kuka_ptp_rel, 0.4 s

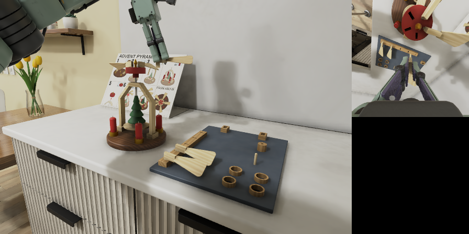R joints -37 116 70 46 68 111 46, 826 43 265, 10 -28 -95, 94 35 -1, 7. Torso joints 618. Base. Camera 284 -284 268, 86 43 -28, 46 -89 2

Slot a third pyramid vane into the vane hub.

PTP_REL {A1 0.32, A2 0.57, A3 0.22, A4 -2.17, A5 0.39, A6 0.75, A7 1.46}
GRIP(0.3)
